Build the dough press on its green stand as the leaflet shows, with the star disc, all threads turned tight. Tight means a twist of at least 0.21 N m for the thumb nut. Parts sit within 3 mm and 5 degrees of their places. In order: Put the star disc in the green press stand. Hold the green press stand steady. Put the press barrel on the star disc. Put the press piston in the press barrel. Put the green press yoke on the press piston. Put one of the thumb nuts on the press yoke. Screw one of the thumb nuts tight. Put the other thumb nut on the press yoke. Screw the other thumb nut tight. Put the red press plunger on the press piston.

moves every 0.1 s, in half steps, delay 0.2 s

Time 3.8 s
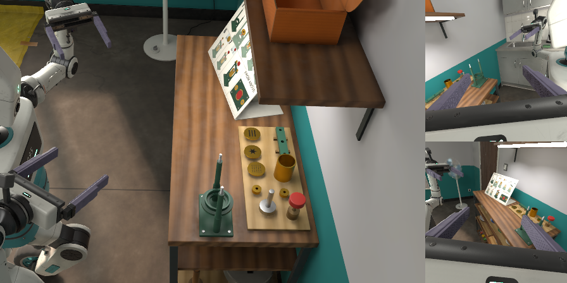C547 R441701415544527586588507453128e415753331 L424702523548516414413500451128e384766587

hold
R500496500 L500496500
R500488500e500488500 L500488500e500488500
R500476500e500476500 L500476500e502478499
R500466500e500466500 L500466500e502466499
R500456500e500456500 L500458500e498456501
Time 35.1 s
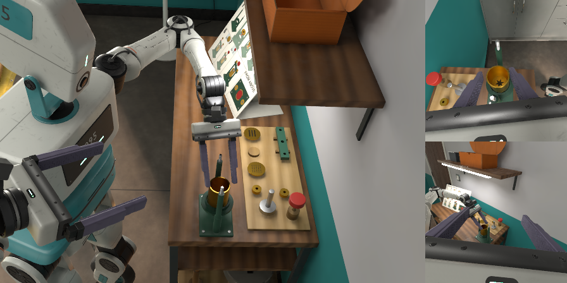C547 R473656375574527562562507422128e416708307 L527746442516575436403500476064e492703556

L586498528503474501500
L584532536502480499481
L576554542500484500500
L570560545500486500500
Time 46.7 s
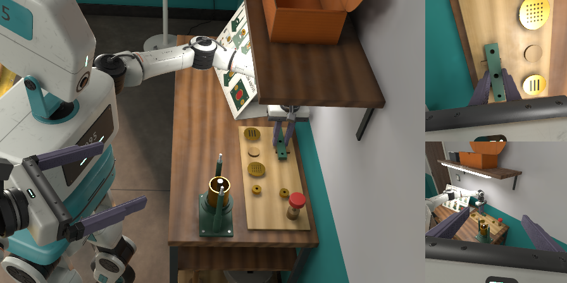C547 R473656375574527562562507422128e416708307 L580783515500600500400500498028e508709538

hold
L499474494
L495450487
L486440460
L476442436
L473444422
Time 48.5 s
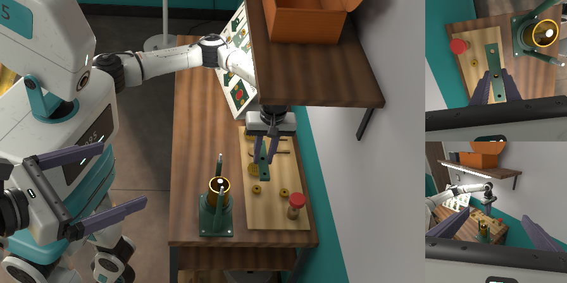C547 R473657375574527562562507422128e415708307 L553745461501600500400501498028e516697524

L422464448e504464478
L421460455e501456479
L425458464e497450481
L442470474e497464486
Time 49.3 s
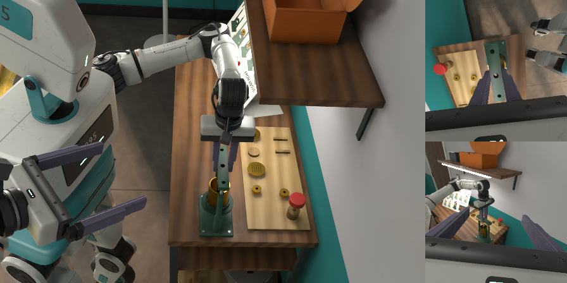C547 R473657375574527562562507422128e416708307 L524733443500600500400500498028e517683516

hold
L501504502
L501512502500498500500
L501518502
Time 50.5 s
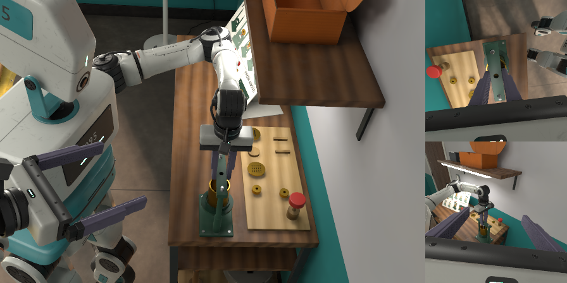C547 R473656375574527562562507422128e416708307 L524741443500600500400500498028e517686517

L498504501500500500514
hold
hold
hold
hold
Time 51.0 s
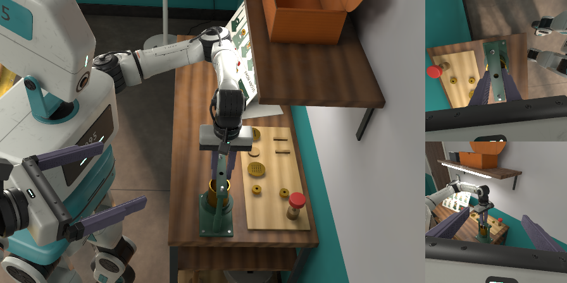C547 R473657375574527562562507422128e416708307 L524742443500600501400500498038e517686517

hold
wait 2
L501476506
L500454518
L497460551500496500500
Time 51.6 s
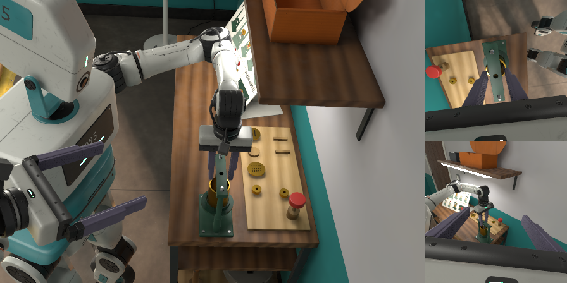C547 R473657375574527562562507422128e416708307 L524740444500600501400500498042e517686517

L496478588500494500504
L502492605500492500500
L514504601501488502500e455512584
L536528574501478502500
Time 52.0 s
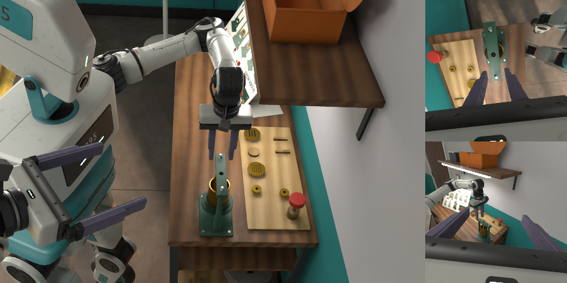C547 R473656375574527562562507422128e416709307 L524734458501600500400501495042e513685527

L557552545500468500500
L567570517501466502500
L567576499502468499500
L564580485502466499500
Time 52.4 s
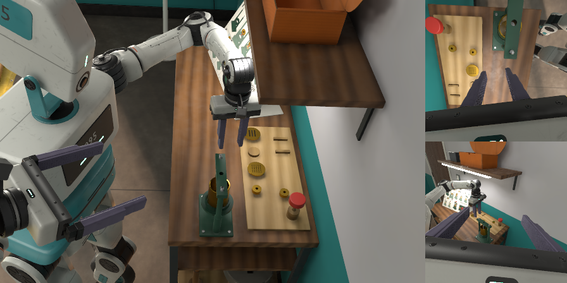C547 R473656375574527562562507422128e416709307 L533742472500600500403500476046e506690541

L563584479500464500500
L563588474499466498500
L559586474501468497500
L544578477501476497500
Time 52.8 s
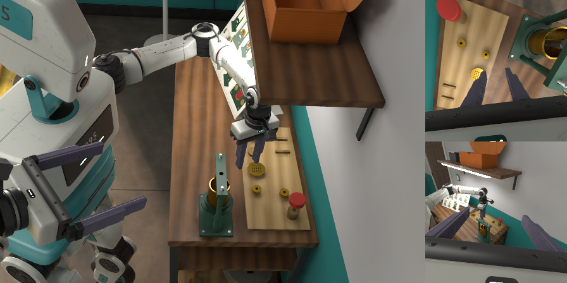C547 R473656375574527562562507422128e416708307 L547760469498600500413499451046e510695535

L529566483498484496500
L515540490498492496500
hold
hold
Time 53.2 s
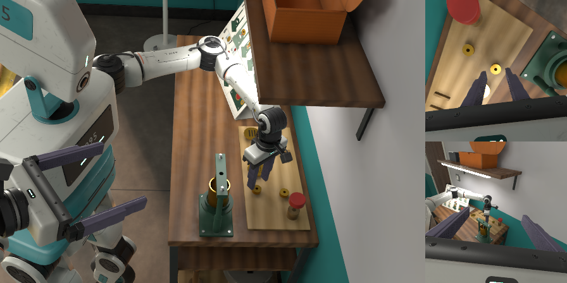C547 R473656375574527562562507422128e416708307 L556777465499600500422500437046e515702527

hold
hold
hold
L500520500500504500500e500500500
L500540500500506500500
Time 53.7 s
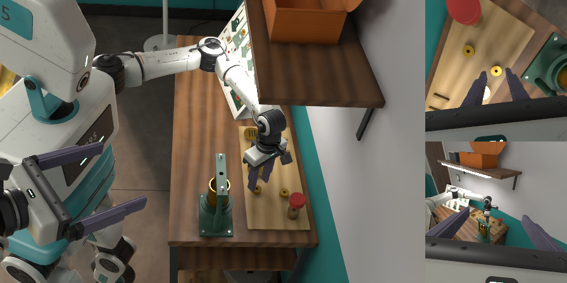C547 R473656375574527562562507422128e416708307 L556777465500600500422500437046e515703527

L499538498500504500500
L498528501
L500514500
hold
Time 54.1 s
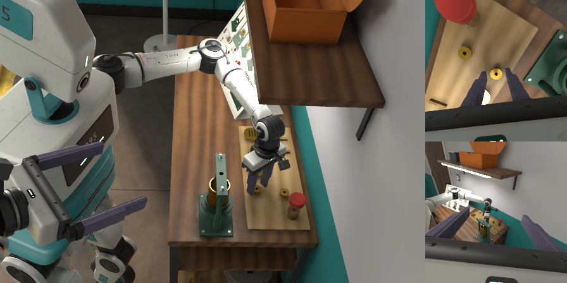C547 R473657375574527562562507422128e416708307 L556783465500600500420500440046e515704527

L500500500
L500500500500500500460
L500500500500500500460
L500500500500500500460
hold
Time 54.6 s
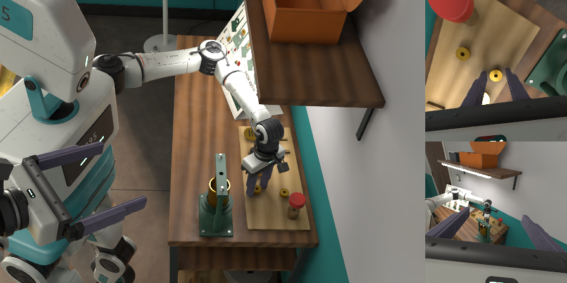C547 R473656375574527562562507422128e416708307 L556785465500600500420500440046e515705527

L500500500500500500472
hold
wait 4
L500474500
L500448496
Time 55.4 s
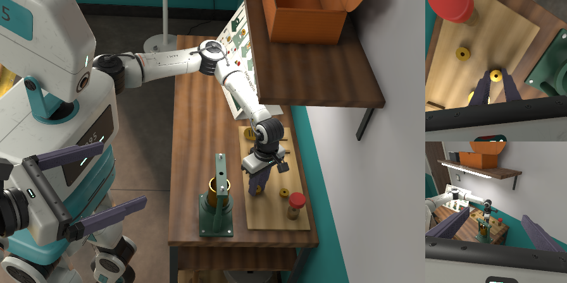C547 R473656375574527562562507422128e416708307 L556785465500600500420500440027e515705527

L501436479500488500500
L501438463501476502500
L504438455501468502500
L502436452500466500500
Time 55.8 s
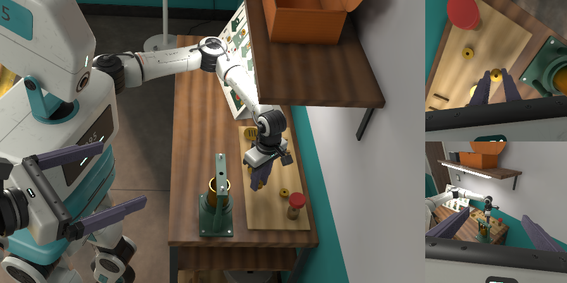C547 R473656375574527562562507422128e416708307 L556772461500600500426500433027e516700524

L500434448500466500500
L495434446500468500500
L482432444500470500500
L469432444500470500500
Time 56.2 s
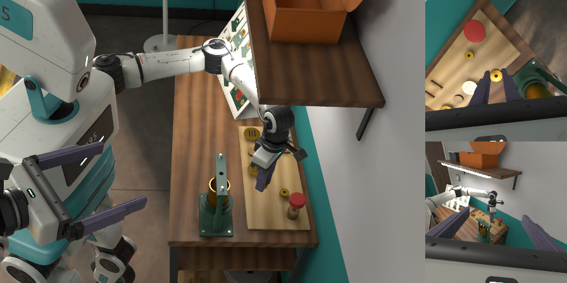C547 R473656375574527562562507422128e416708307 L556758449500600500446500416027e519695514

L457442455500468500500e501464472
L445450463500468500500
L434454468500466500500
L427454468500466500500
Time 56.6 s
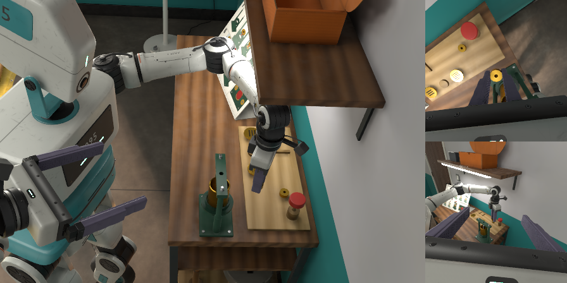C547 R473656375574527562562507422128e416708307 L548746440500600500465500406027e520689509

L422452466501466502500
L423454468501466502500
L440468475498474501500
L460484484498482501500
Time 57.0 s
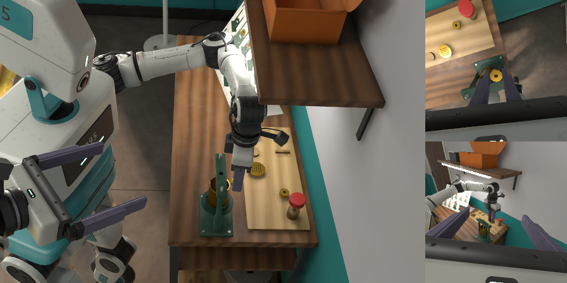C547 R473656375574527562562507422128e416708307 L530734431500600501494501400027e519681504

L480496492
L494500496501498502500
hold
hold
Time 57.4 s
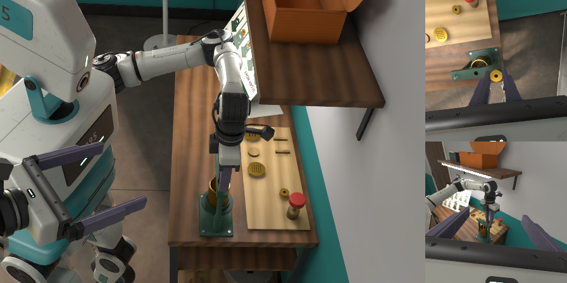C547 R473656375574527562562507422128e416708307 L524732429500600500502500400027e519679503

L501506502
L502512504
L501514502
L500512500
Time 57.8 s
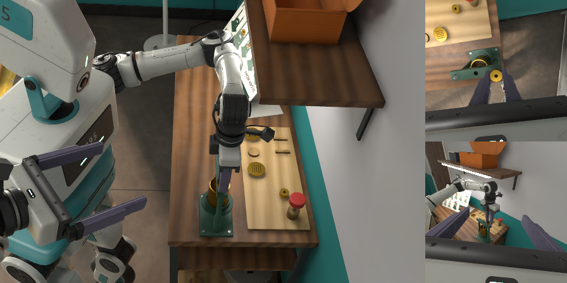C547 R473656375574527562562507422128e416708307 L524733429500600501502501400027e519679502

L500514500
L500512500
hold
L501504502
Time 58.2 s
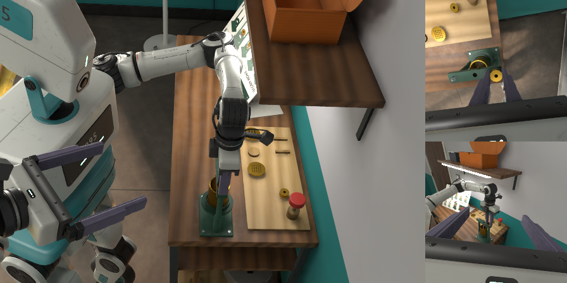C547 R473656375574527562562507422128e416708307 L524736429500600500502500400027e519681503

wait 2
L501504502500544500500
L501504502500588500500
L501504502500602500500
L501504502500602500500
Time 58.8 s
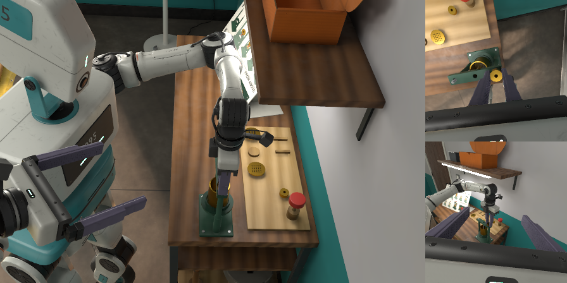C547 R473657375574527562562507422128e416708307 L524736429500600500479500402027e519682503

L501504502500604500500
L501504502501604502500e502506499
L501504502501604502500
L501504502500604500500
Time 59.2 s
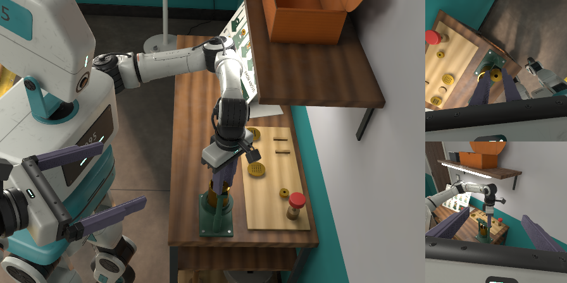C547 R473656375574527562562507422128e416708307 L524736429500600500422500438027e520685502

L502504504500604500500e497490504
L502502504500604500500
L502502504500602500500
L502502504500602500500
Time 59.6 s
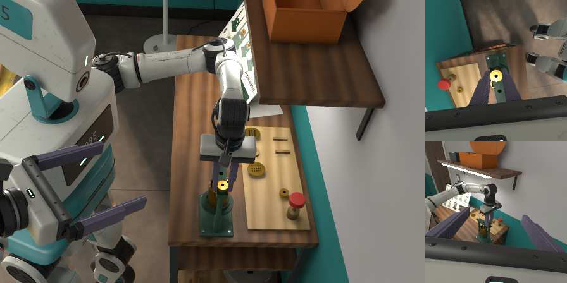C547 R473656375574527562562507422128e416708307 L524736429500600500402500521027e520684503

L502502504500604500500e501502497
L504502503500604500500e497486499
L504502503500604500500
L504502503500604500500
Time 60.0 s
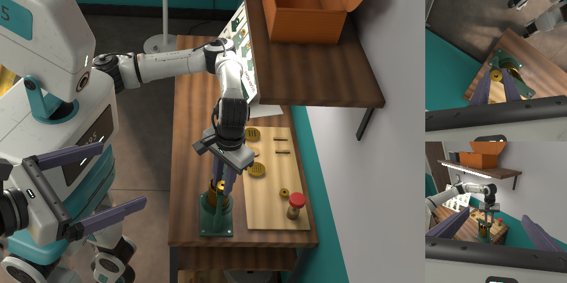C547 R473656375574527562562507422128e416708307 L524736429500600500438500578027e520685502

L504502503500604500500
L503502501500604500500e500500500
L503502501500602500500e496482502
L503502501500602500500
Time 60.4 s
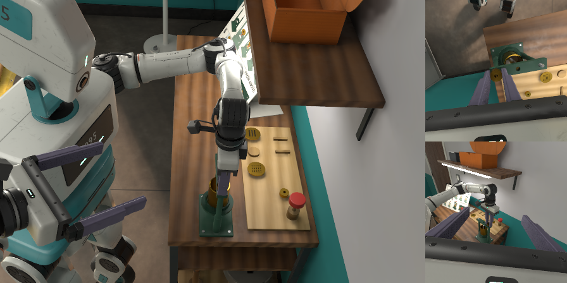C547 R473656375574527562562507422128e416708307 L524736429499600500522500598027e520685502

L503500501500604500500
L503500501500596500500
L503500501500560500500
hold
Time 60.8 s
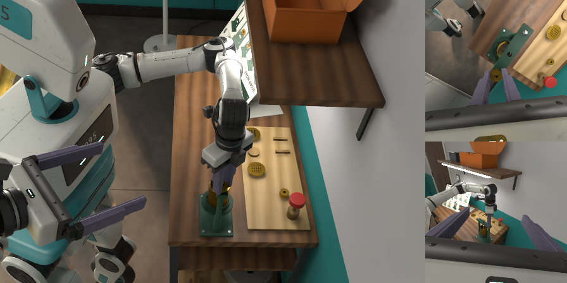C547 R473656375574527562562507422128e415708307 L524736429500600501584500554027e520686502

hold
hold
L503500501500500500510
L503500501500500500509
hold
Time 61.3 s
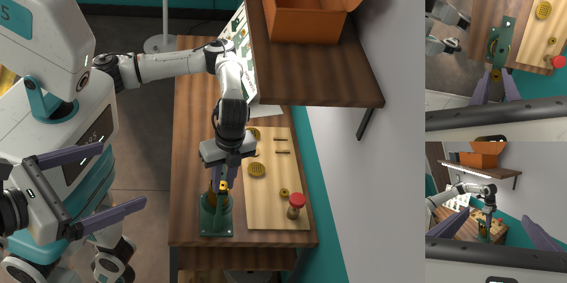C547 R473656375574527562562507422128e415708307 L524736429500600501593500538027e520686502

hold
hold
hold
L499500498500474500500e498492501
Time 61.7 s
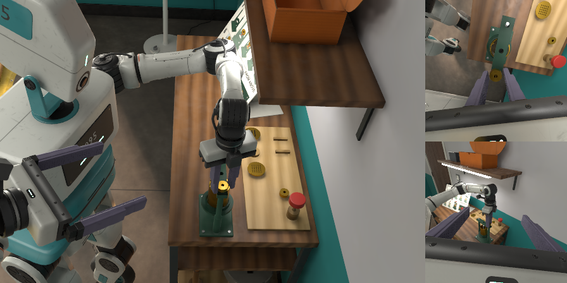C547 R473656375574527562562507422128e415708307 L524736430500600501593500538036e520686502

L500500500500430500500
L500500500500400500500
L500500500500392500500
L500500500500392500500e496484505
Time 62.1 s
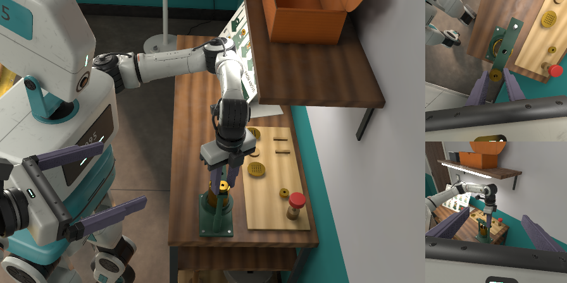C547 R473656375574527562562507422128e416708307 L524736430500600501574500568036e520684502

L500500500500392500500
L500500500500392500500
L500500500500392500500
L500500500500390500500
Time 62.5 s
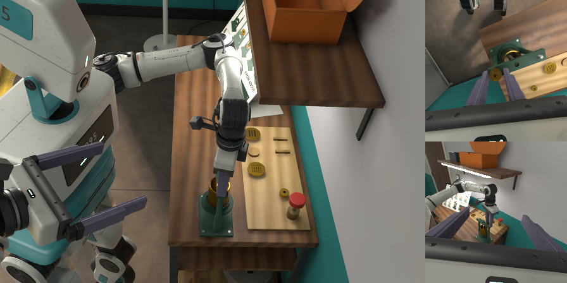C547 R473656375574527562562507422128e416708307 L524736429500600500499500600036e519681503

L500500500500390500500e495480503
L500500500502392499500
L500498500502392499500
L500500500499392498500
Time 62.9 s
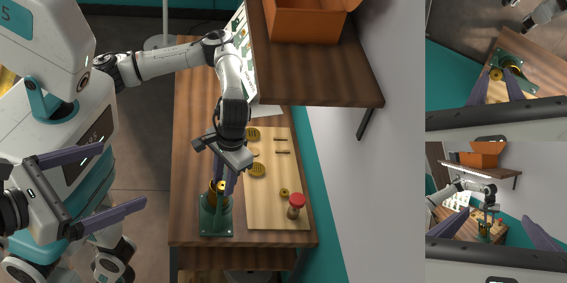C547 R473656375574527562562507422128e416708307 L524736429499600500432499574036e519679503

L500500500499392498500
L498500501500392500500
L500500500500392500500e494480501
L502500499500392500500
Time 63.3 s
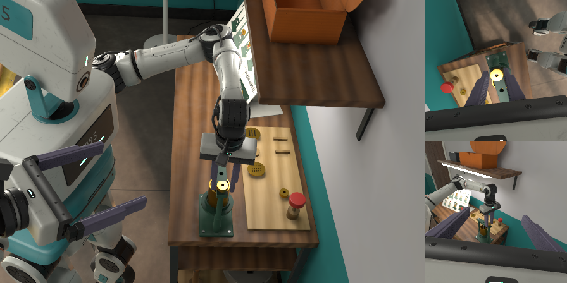C547 R473656375574527562562507422128e416708307 L524736430500600500400500499036e518676504

L500500500500392500500
L500500500500392500500
L500500500500392500500e491478500
L499500498500390500500
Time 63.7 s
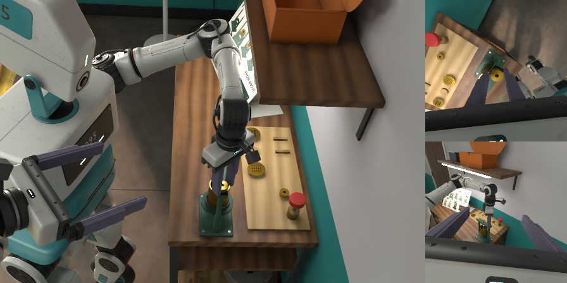C547 R473656375574527562562507422128e415708307 L525736429499600500441500419036e516671504

L498500501502390499500
L498500501502392499500
L500500500500392500500
L500500500500392500500e487476497
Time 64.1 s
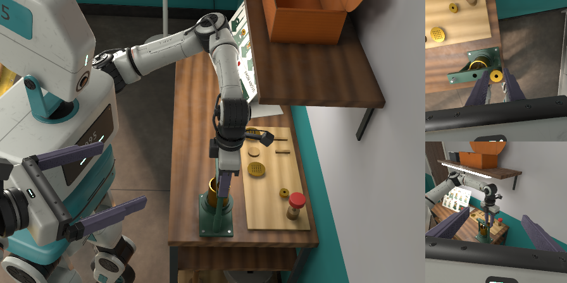C547 R473656375574527562562507422128e415708307 L524736429499600500511500401036e515668504

L500500500502392499500
L500498500500416500500
L500500500500460500500
hold
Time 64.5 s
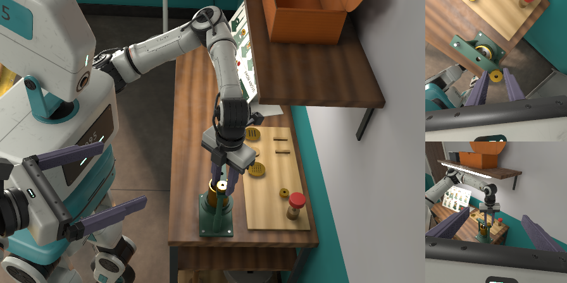C547 R473656375574527562562507422128e415708307 L524736429500600501585501448036e512662503

hold
L500500500500502500464
hold
hold
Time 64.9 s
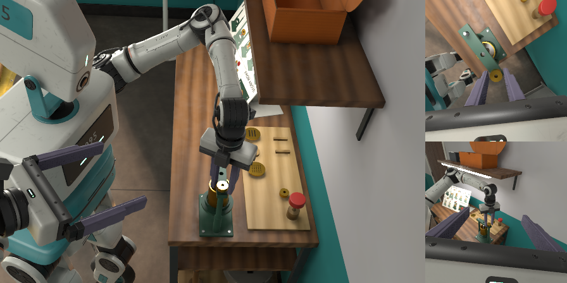C547 R473656375574527562562507422128e415708307 L524736429500600500590501457036e512662503

hold
hold
hold
L500500500500524500500
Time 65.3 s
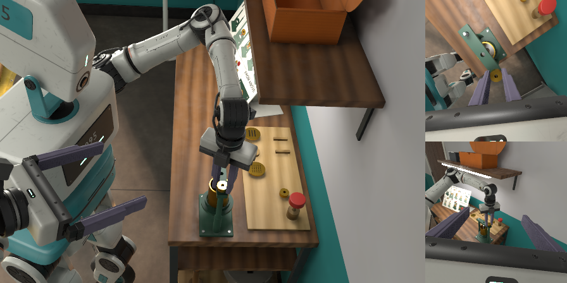C547 R473656375574527562562507422128e415708307 L524736430500600500590501456027e512662503

L500500500500568500500
L500500500500600500500
L500500500500608500500
L500500500498608501500e508518503
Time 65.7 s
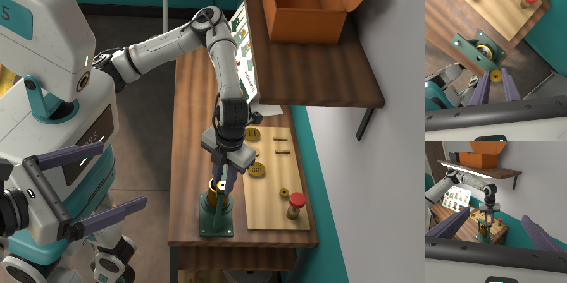C547 R473657375574527562562507422128e415708307 L524736429500600501562501421027e513665503

L500500500498608501500
L500500500500608500500
L501500502500608500500
L501500502498610501500
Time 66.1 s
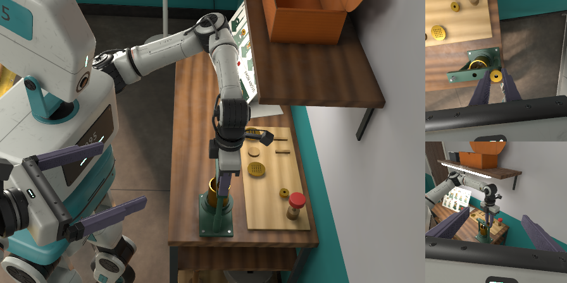C547 R473656375574527562562507422128e416708307 L524736429500600500494500400027e515668504

L499500503500610500500e505514502
L499500503500608500500
L499500503501608502500
L502500504501608502500
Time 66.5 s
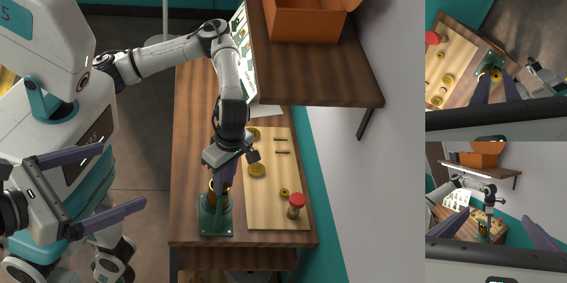C547 R473656375574527562562507422128e415708307 L524736429500600500421500438027e516672504

L502500504500608500500
L502500504500608500500e504512503
L502500504501608502500
L502500504500610500500
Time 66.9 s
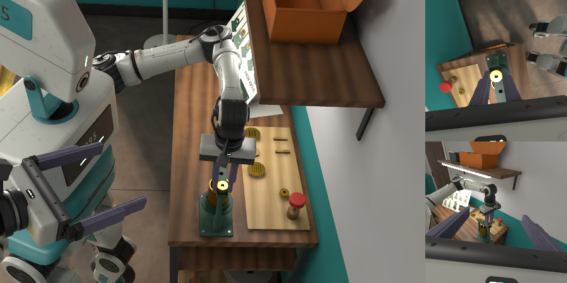C547 R473656375574527562562507422128e415708307 L524736429500600500401500517027e518677504

L502500504500610500500
L504500503500608500500e504510498
L504500503500608500500
L504500503500608500500
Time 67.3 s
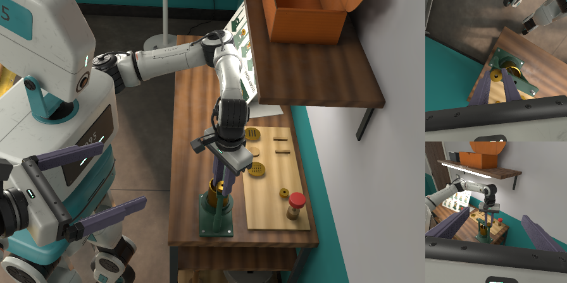C547 R473656375574527562562507422128e415708307 L524736429500600500456500590027e519680503

L504500503500608500500
L504500503500608500500
L503500501500608500500e501506497
L503500501500608500500
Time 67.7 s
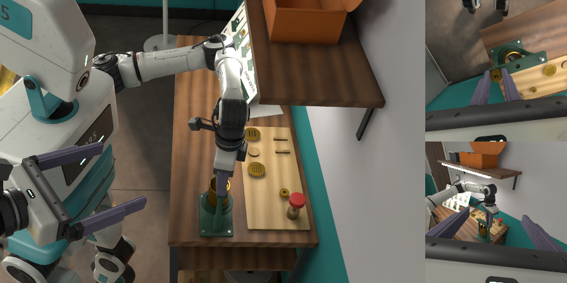C547 R473656375574527562562507422128e415708307 L524736429499600500537500593027e520684503

L503500501500608500500
L503500501500584500500
L503500501500540500500
hold
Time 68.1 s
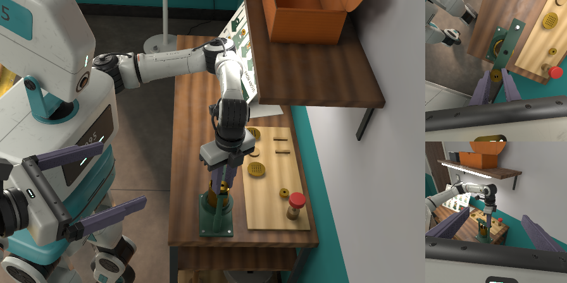C547 R473656375574527562562507422128e416708307 L524736429500600500588500547027e520685502

hold
L503500501500500500510
hold
L502500499500498500500
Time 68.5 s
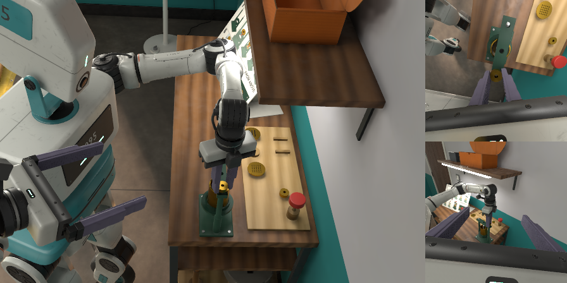C547 R473656375574527562562507422128e416708307 L524736430500600500593500537027e520686502

hold
L500500500500492500500
L500500500500454500500
L500500500500412500500e497486504
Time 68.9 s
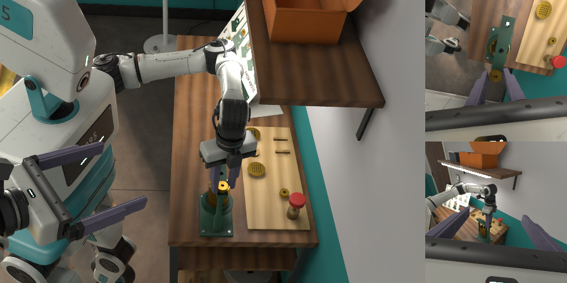C547 R473656375574527562562507422128e416708307 L524736430500600500592500539037e520686502

L500500500500394500500
L500500500500392500500
L500500500500392500500
L500500500500390500500
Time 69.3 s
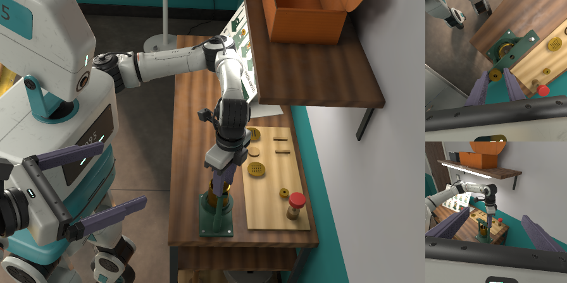C547 R473656375574527562562507422128e415708307 L524736430500600500540500592037e520683503

L500500500500390500500e495482503
L500500500500392500500
L500500500500392500500
L500500500500392500500
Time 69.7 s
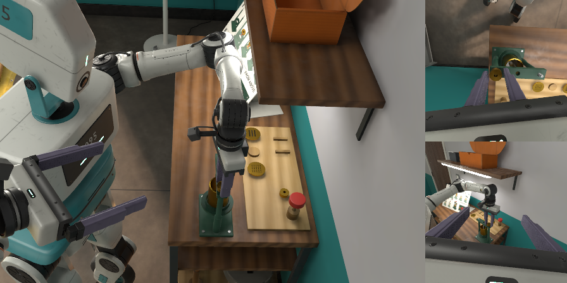C547 R473657375574527562562507422128e416708307 L524736430500600500459500591037e519680503

L500500500500392500500
L500500500500392500500e494480501
L500500500500392500500
L500498500500392500500
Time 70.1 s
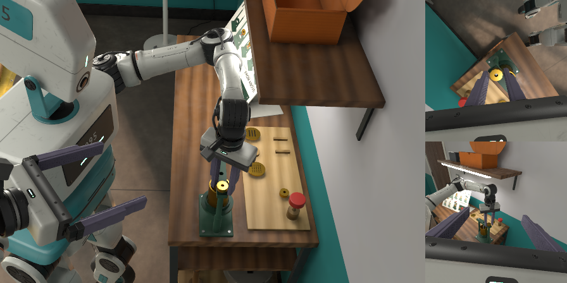C547 R473657375574527562562507422128e416708307 L524736430499600500405499530037e518677504

L500500500500390500500
L500500500502390499500
L500500500502392499500
L499500498500392500500e492478502
